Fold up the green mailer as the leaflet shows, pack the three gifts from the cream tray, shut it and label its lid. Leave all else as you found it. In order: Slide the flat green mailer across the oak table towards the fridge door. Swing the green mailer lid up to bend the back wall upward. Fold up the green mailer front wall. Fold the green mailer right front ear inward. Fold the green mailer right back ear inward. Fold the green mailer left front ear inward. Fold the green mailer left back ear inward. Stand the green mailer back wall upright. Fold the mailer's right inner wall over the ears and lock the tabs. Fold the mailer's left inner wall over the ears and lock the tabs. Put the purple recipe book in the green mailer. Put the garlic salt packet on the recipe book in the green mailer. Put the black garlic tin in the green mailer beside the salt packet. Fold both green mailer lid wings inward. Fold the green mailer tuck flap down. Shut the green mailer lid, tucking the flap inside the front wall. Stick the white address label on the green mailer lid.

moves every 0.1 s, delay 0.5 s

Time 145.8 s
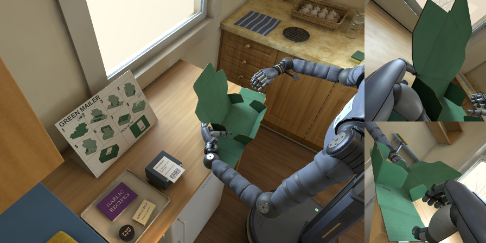C549 R601754528439574472442434452052t515513624i521580625m504581625r487582622l473583609e706722512 L540754464564507576576500436096t510530614i519406627m504400625r490460566l477461559e575735351

R498491501501502497500 L496500500
R495482502501505493500 L491501500
R489485503502509487500 L486501497t497504497
R484496504502513481500 L485500494t497505496
R482503505503515478500 L484500488t499505496
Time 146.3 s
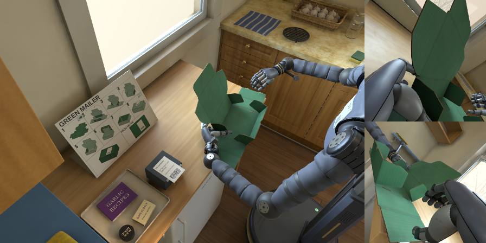C549 R601754528439574473441434453052t515513624i521580625m504581625r487582622l473583609e706722512 L540754464564507576576500436096t511528616i519406627m504400625r490460566l477461559e575735351

R482505506503515478500 L483499484t501502499
R482505506503515478500 L485498480t501500500
R482505506503516478500 L488496477t500499501
R481505506503516478500 L492493475
R481506507503516478500 L497488474
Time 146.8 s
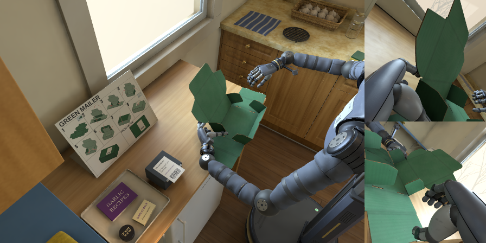C549 R595751530457589485419455463052t515513624i521580625m504581625r487582622l473583609e707712520 L533754461564507576577500436096t509531613i519405627m504400625r490460566l477461559e573733352

R481506507503515478500 L506481476e502491468
R481506507503515478500 L515473480
R487504505503511485500 L521468482
L523465484
L524463485
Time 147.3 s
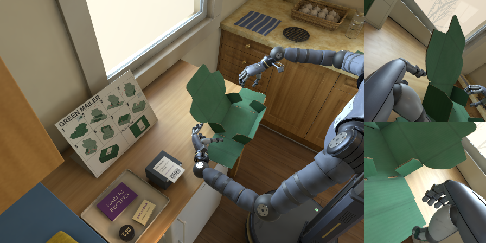C549 R587754534494600497401494487052t515513624i521580625m504581625r487582622l473583609e691705527 L528751449564507576577500436096t509530614i519405627m504400625r490460566l477461559e572731344

L524463487
L517474491e500484478
hold
hold
hold
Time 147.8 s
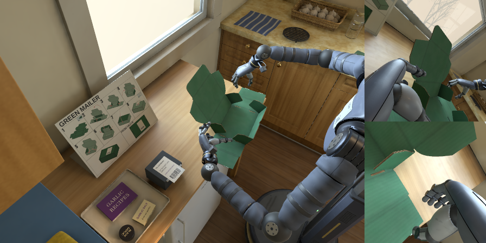C549 R582756536516599500401516503052t515513624i521580625m504581625r487582622l473583609e677704527 L538734439564507577577500436096t509530614i519405627m504400625r490460566l477461559e574723325

hold
hold
R501499499 L501499499
R501499499 L500499499
hold
